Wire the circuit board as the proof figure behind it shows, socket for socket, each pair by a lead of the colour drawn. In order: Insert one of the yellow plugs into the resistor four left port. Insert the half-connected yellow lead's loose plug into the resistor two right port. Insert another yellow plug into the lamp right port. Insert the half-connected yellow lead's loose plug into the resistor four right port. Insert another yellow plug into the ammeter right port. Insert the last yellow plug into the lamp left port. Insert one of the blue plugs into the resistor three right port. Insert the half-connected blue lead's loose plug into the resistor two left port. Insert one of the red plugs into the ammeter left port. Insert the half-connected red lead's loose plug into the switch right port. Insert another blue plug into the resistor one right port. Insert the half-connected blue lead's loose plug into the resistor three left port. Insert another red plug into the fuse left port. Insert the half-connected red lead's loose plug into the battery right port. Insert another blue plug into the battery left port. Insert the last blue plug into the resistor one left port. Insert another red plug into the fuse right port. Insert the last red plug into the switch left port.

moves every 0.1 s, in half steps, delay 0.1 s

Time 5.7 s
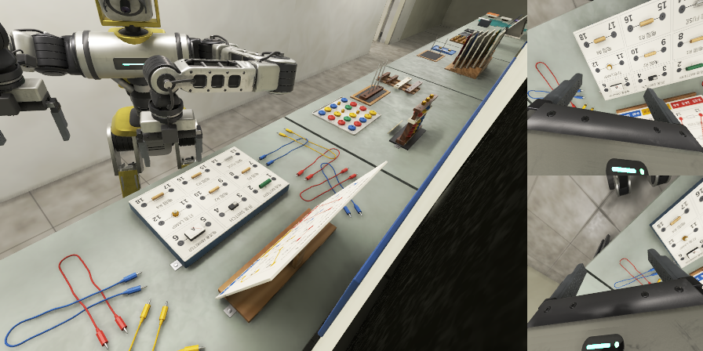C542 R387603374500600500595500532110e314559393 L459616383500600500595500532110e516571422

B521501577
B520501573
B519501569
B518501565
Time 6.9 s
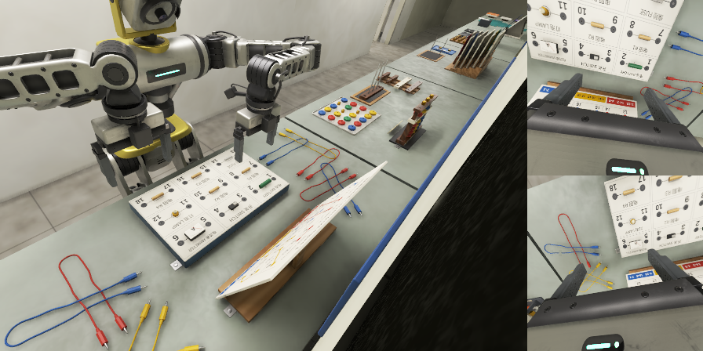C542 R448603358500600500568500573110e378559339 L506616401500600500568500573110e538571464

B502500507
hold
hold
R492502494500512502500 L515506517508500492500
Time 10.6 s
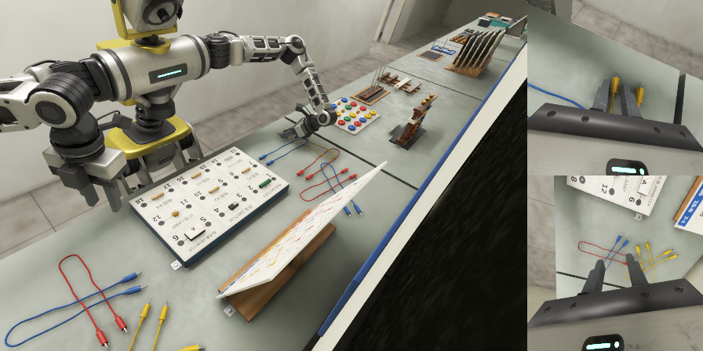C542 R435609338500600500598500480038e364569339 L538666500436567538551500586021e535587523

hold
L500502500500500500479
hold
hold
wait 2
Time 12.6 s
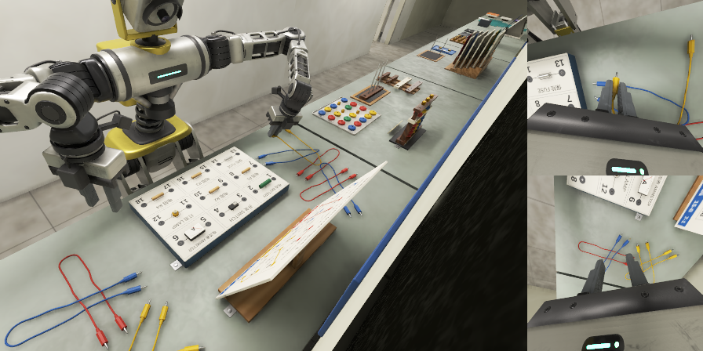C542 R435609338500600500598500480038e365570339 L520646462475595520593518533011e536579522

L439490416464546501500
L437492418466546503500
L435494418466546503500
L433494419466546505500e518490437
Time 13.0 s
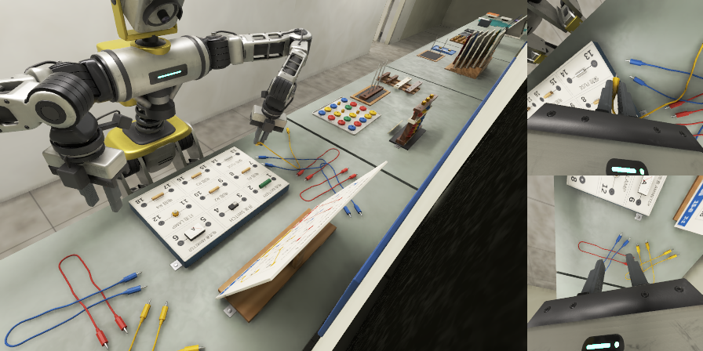C542 R435609338500600500598500480038e365570339 L508644447478597506598522500011e539578514

L429494421468548507500
L427496425468548507500
L425498427468546509500
L423498429470546511500
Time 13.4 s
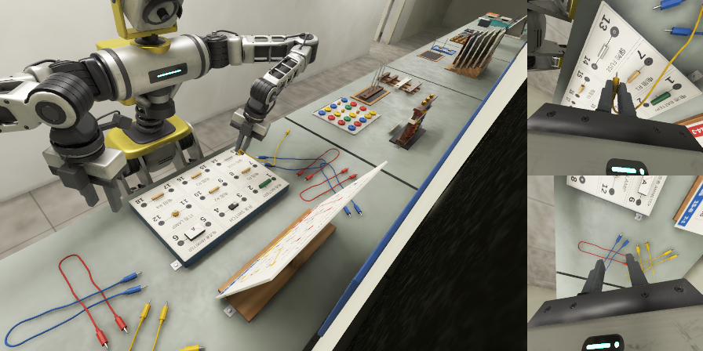C542 R435609338500600500598500480038e364569339 L493643430474596491590521461011e543577499

L419498429469548513500
L415498431469548515500e497520420
L412498433469546515500
L408500435469544517500
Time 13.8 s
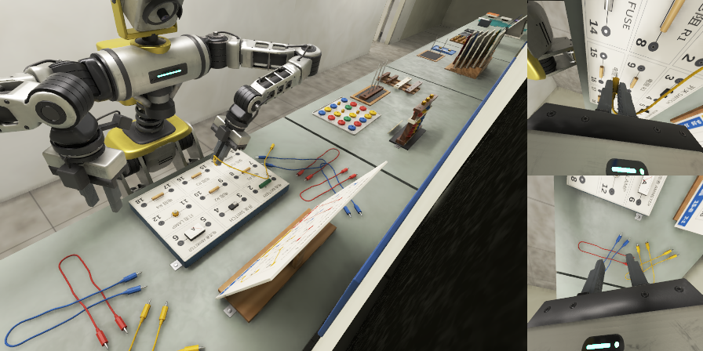C542 R435609338500600500598500480038e364569339 L475642416460590482568516428011e543581482

L404504438469544519500
L402512444471542519500e475552423
L408520453473538517500e471550429
L429532467481526513500
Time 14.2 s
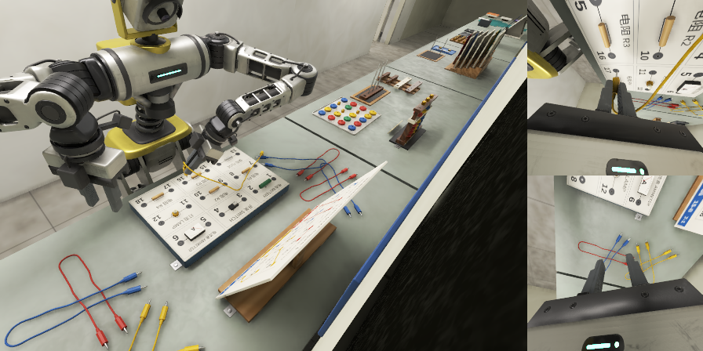C542 R435609338500600500598500480038e364569339 L452644402441578480537504407011e538592461

L457540482488514510500
L480532491
L496518496
L500508500500500500500
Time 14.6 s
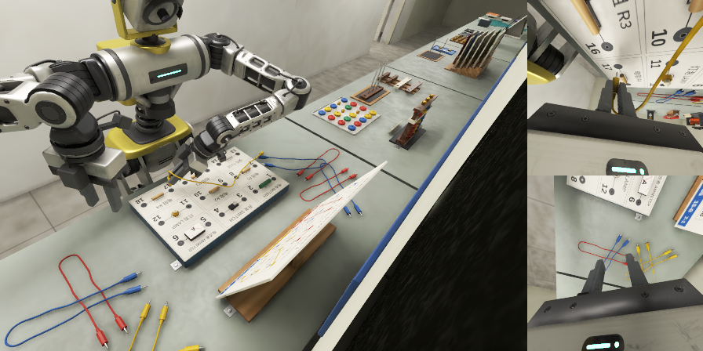C542 R435609338500600500598500480038e364569339 L446650400436574479531500405011e535599458

hold
hold
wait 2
L500504500
L500506500
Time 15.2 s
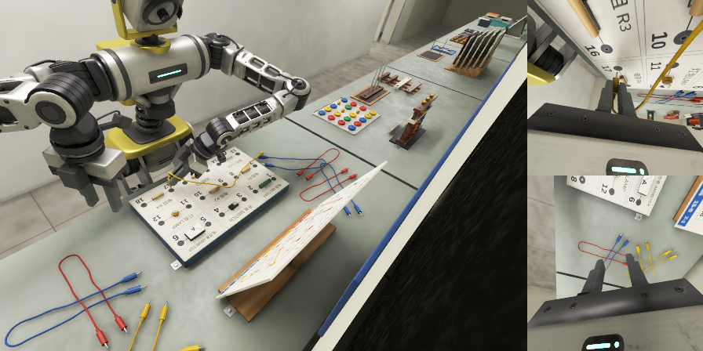C542 R435609338500600500598500480038e364569339 L446651400436574480530500405011e535599458

L500510500
L500510500
L500510500
L500510500
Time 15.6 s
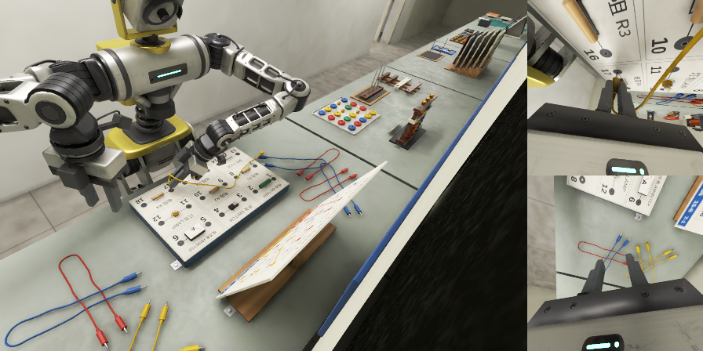C542 R435609338500600500598500480038e364569339 L446653400436574480530500405011e535600458

L500512500
L500514500
L502516500
L500516500
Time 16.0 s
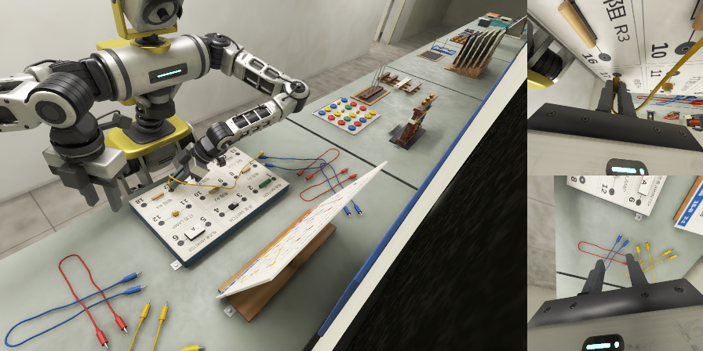C542 R435609338500600500598500480038e364569339 L446654400436574479530500405011e535602458

L500518500
L500522500
L500524500
L500528500
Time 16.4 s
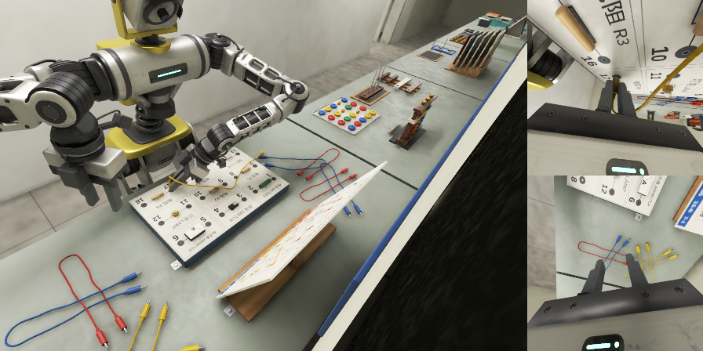C542 R435609338500600500598500480038e364569339 L446655400435573479530500405011e535603458

L500526500
L502526500
hold
L502500500502500496500
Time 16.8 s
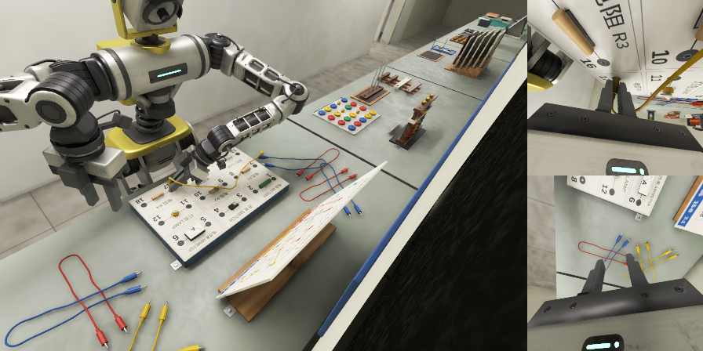C542 R435609339500600500598500480038e364569339 L445656400434572479530499405011e534604459

hold
hold
hold
hold
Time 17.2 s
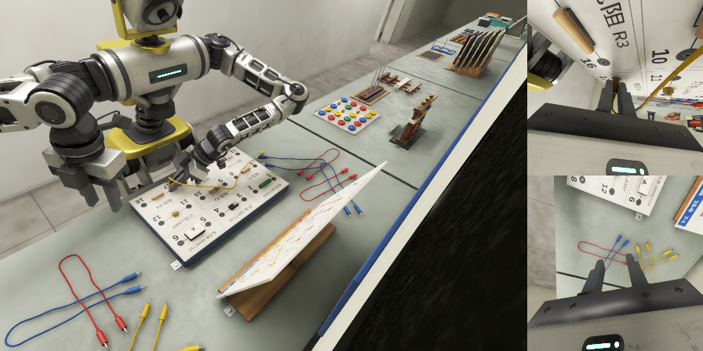C542 R435609338500600500598500480038e364569339 L445656400435573479530500405011e534603458

hold
L502502500502500498514
hold
L502500500500500498500
hold
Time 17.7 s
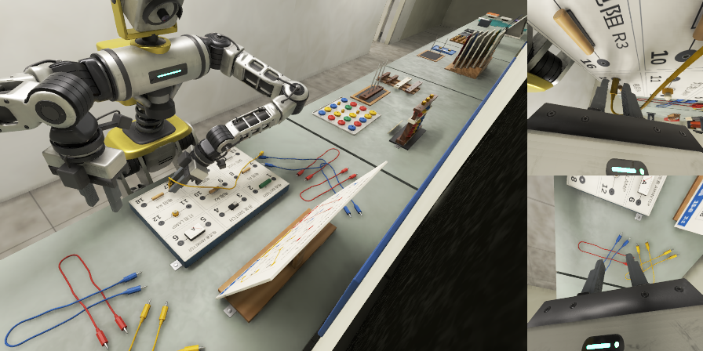C542 R435609338500600500598500480038e364569339 L446656400436574480530500405025e534603458

hold
hold
L512480504
L524456509
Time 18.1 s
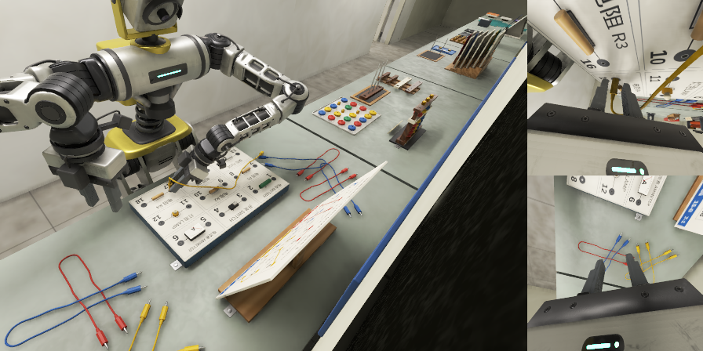C542 R435609338500600500598500480038e364569339 L446656400436574480530500405025e534603458

L537430515504498492500
L543418524511494480500
L547428532517490469500e510402500
L545452538522488459500e500398488
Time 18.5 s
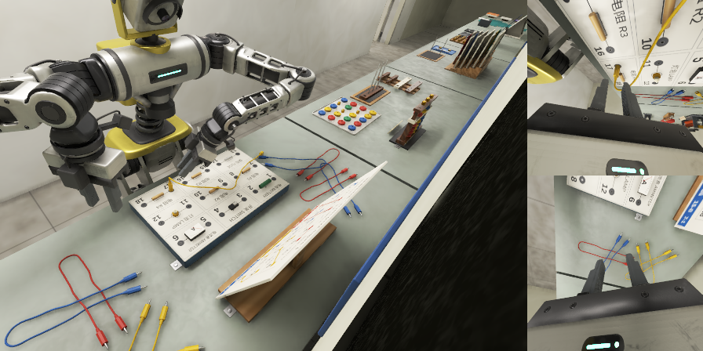C542 R435609338500600500598500480038e364569339 L454641404444581482533501406025e538592462

L544470542524484455500e487404479
L546482544526482455500
L548488548528482455500
L548490550528480457504
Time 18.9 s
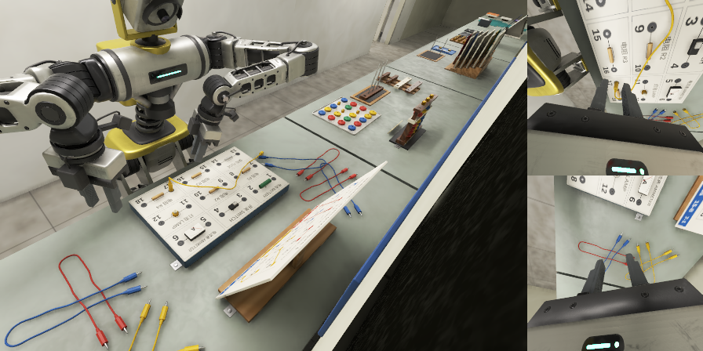C542 R435609338500600500598500480038e364570339 L464635413475597493545505411025e537572459

L548496552530480459500
L550498552530480459500
L550500554532478459500
L550502558532478459505e475466477
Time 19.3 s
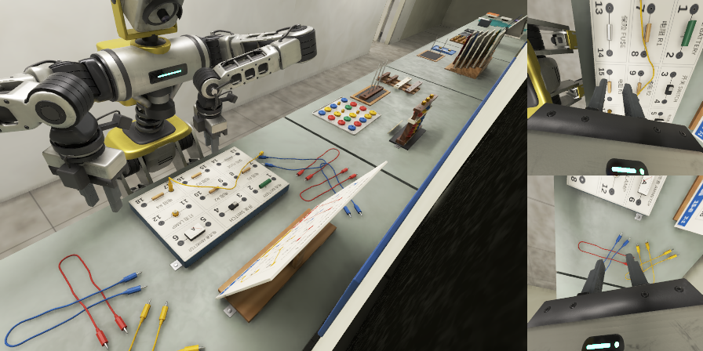C542 R435609338500600500598500480038e364569339 L475634424505599512560507421029e532561455

L552504560531478461500e477472479
L554504562531478463500
L556508564533476463500
L556510566535478463504
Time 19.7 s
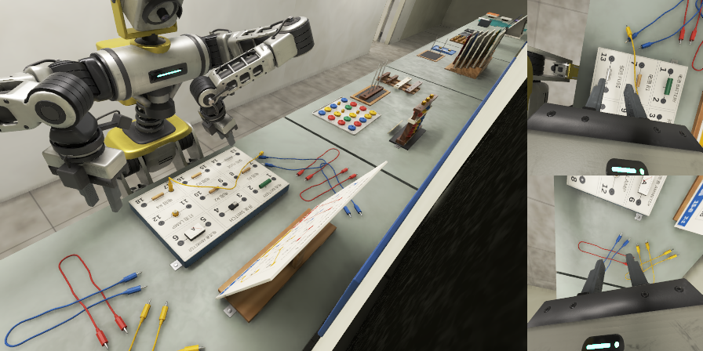C542 R435609338500600500598500480038e364569339 L486634437528588538575505434034e527556451

L554512566533480467500
L550512562529482473500
L536510545521488481500
L521508525512494490500
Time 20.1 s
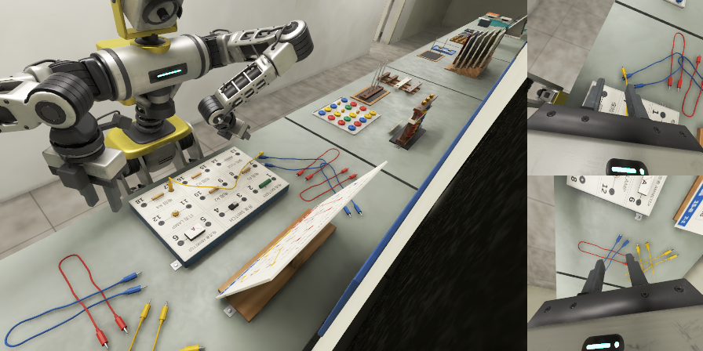C542 R435609338500600500598500480038e364569339 L497637451538569561584501446038e527558449

L508504508504498496500
L502500502
hold
L500500500
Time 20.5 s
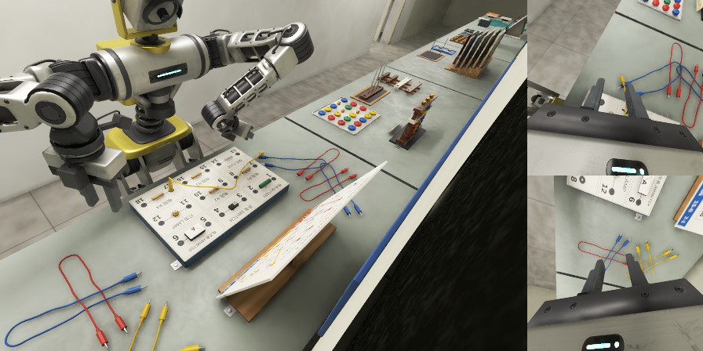C542 R435609338500600500598500480038e364569339 L499638453540566564585500447038e527559449

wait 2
L508506504500490500500e504498508
L516510509500478500500
L526516511500466500500
L532520513500458500500
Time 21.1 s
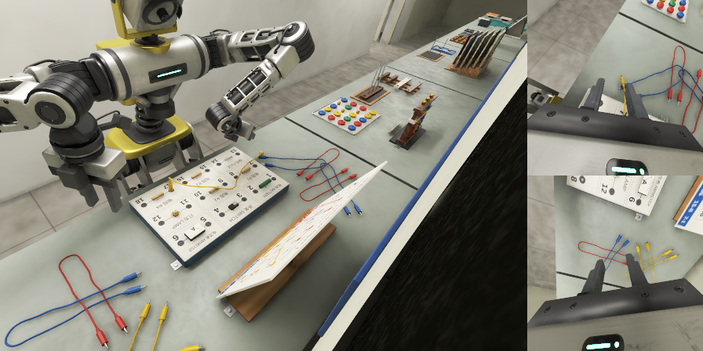C542 R435609338500600500598500480038e364569339 L501639454535566567589500454038e529559451

L536522511500452500500
L536520507500452500500
L534522505500452500500
L534524503500454500500
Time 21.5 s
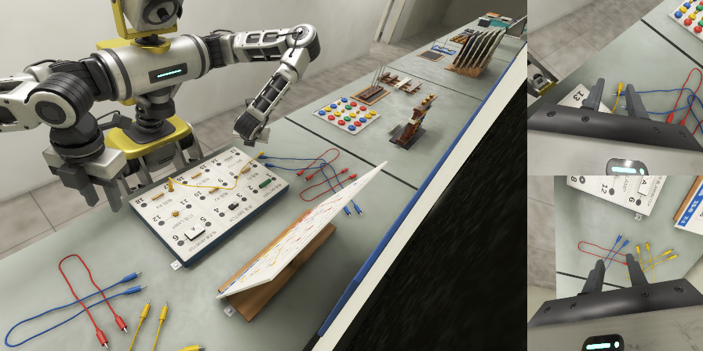C542 R435609338500600500598500480038e364569339 L508643456511566574599500486038e535563462

L534530503498456500500e524538549
L530536503498458500500e522544547
L520542507498468498500e517546537
L510542508500482498500e513546529
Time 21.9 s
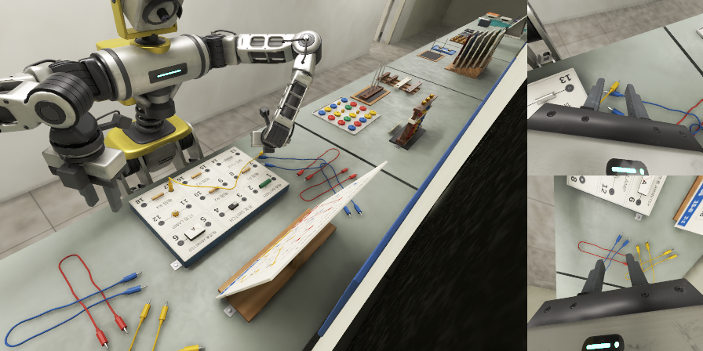C542 R435609338500600500598500480038e364569339 L515649457485566573598501519038e540570472

L504530508500492500500
L502516506
hold
hold
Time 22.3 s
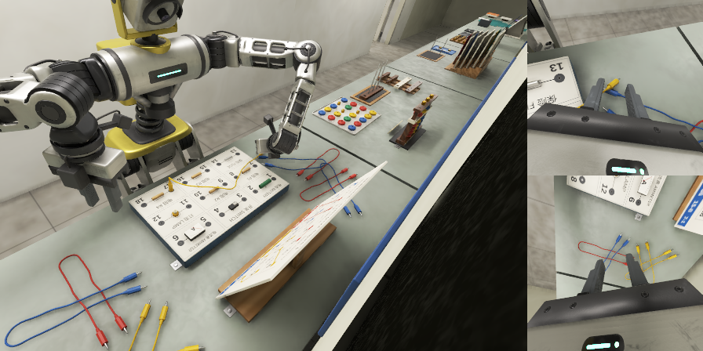C542 R435609338500600500598500480038e364569339 L516656459479566572596500528038e542577476

hold
L500476500498502498500
L502452500494504498500
L506448504482516493500
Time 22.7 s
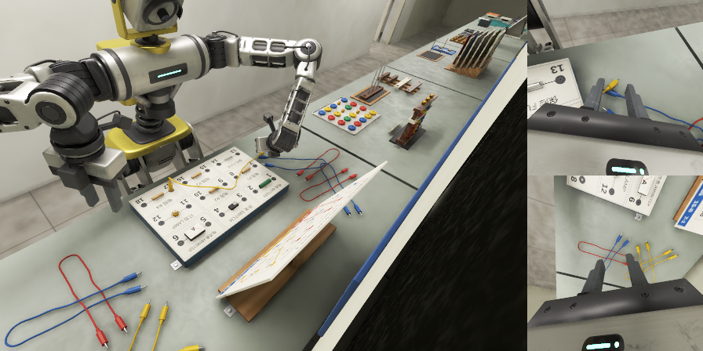C542 R435609338500600500598500480038e364569339 L516653458480568571596500527038e542576476

L506458506468526491500
L498482504460530493500
L490506502460528497500
L486532501470520499500
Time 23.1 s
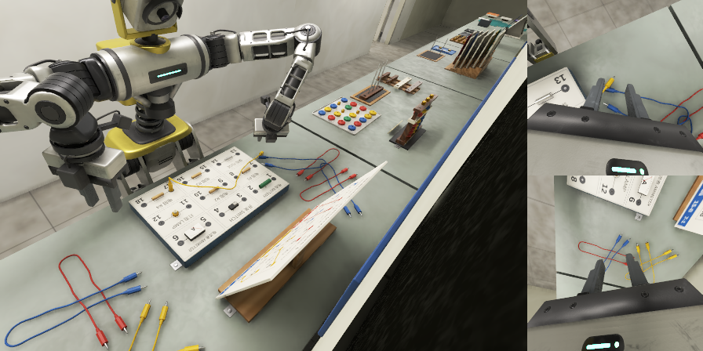C542 R435609338500600500598500480038e364569339 L516646459496583555600499509038e542568487

L488544500482510501500e505534522
L494538500e506534508
L498522498
L500508498500500500500
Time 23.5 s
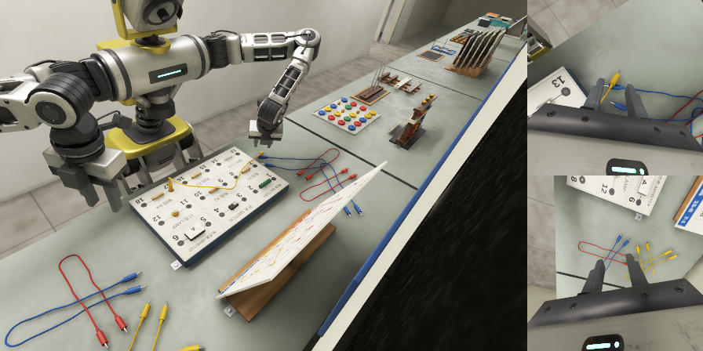C542 R435609338500600500598500480038e364569339 L515654459499589545600500503038e543573493

hold
hold
L502514506500500500492
L502530512500500500488e504524512
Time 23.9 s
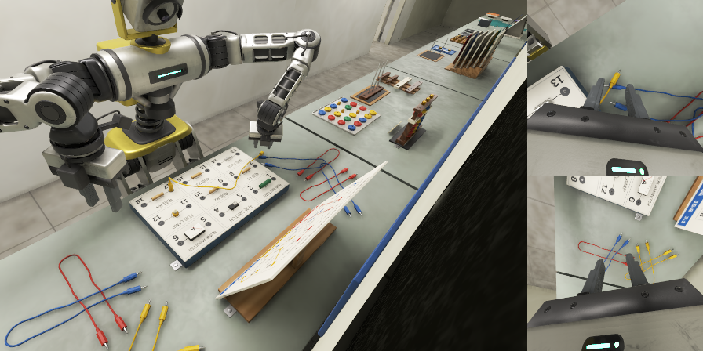C542 R435609338500600500598500480038e364569339 L515654459499589545600500502038e543573493

L499544516e504536510
L499546516e504536512
L500534512e502530512
L500518506e500522508
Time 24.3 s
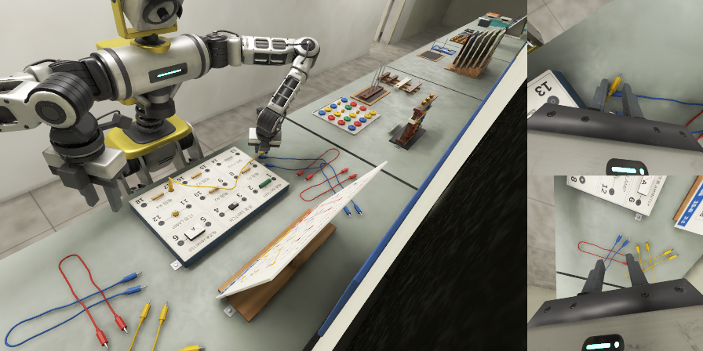C542 R435609338500600500598500480038e364569339 L515663463499589545600500502026e543580494

hold
L500502500
hold
L500500500500500500474
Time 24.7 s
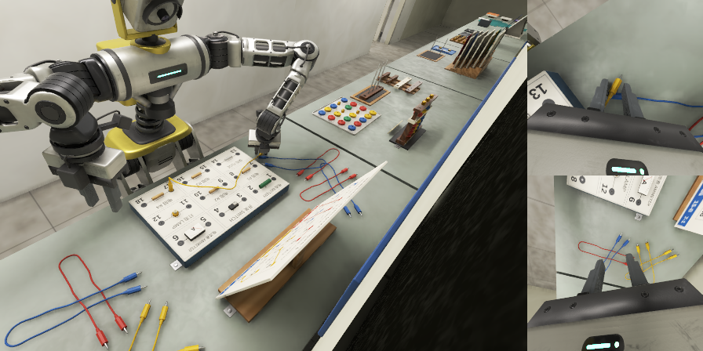C542 R435609338500600500598500480038e364569339 L515665463499589545600500502026e543582496

hold
hold
hold
hold
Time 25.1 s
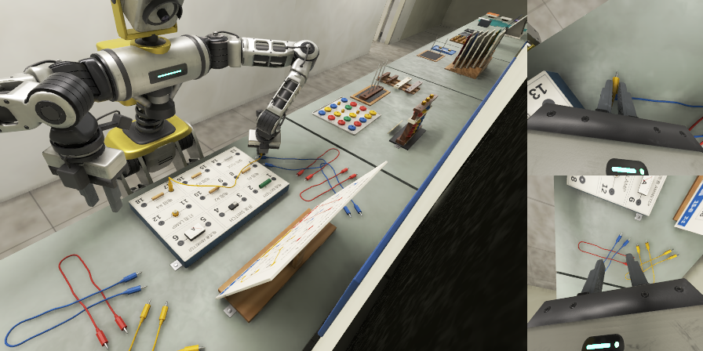C542 R435609338500600500598500480038e364569339 L515665463499589545600500502011e543582496

hold
L498476496496504502500
L496448488490508504500
L487428464478518507500
L478422439468528511500
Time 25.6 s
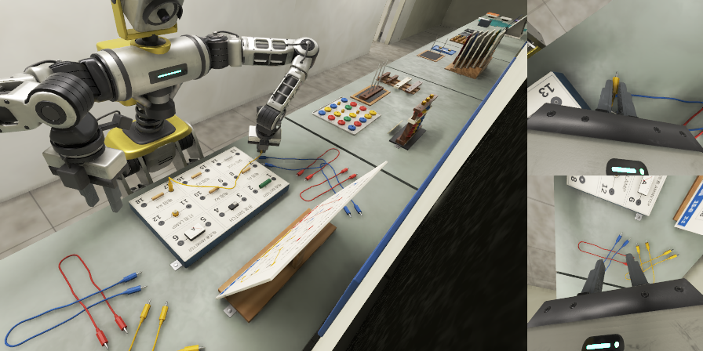C542 R435609338500600500598500480038e364569339 L514659462499591542600501499011e543580498

L469434425461536515500
L463452419461540519500
L459466418463540521500e501490484
L457474416463540521500e503496482
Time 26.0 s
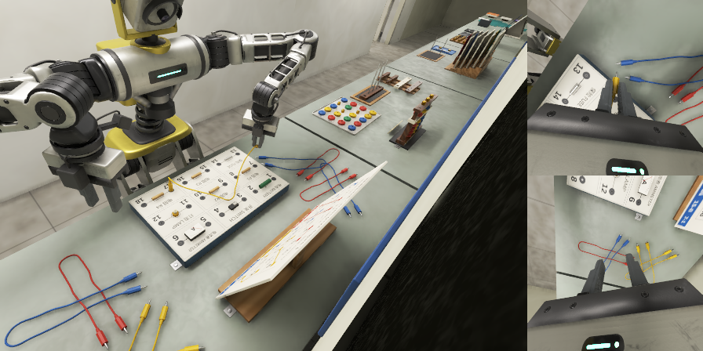C542 R435609338500600500598500480038e364569339 L508646447497598517596508474011e542575500

L453480418463542523500e501500476
L451484418465542523500
L449486418467542523500
L445488418467542525500
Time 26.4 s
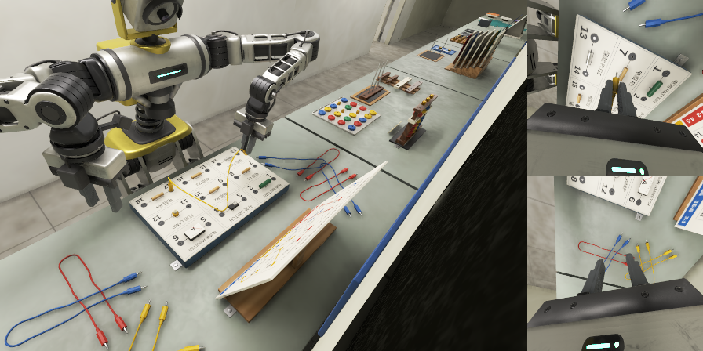C542 R435609338500600500598500480038e364569339 L498641429483598495582511443011e543574494

L441488420469542527500
L439490420471542529500
L435492418471542529500e496536438
L433498417471540529500e492542434
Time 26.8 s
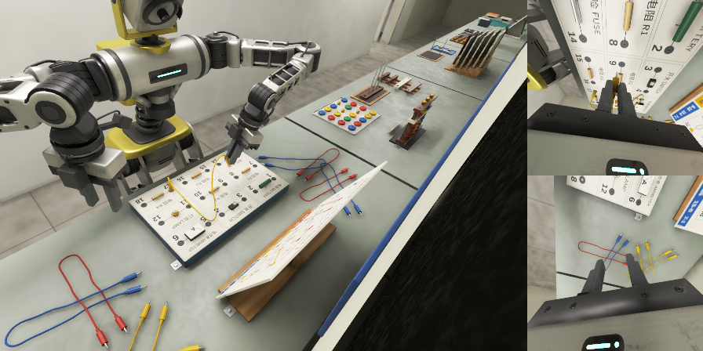C542 R435609338500600500598500480038e364569339 L486638412461590482558509419011e543581484

L435516426473536527500
L442538438479530525500
L463554463487518516500
L487558485
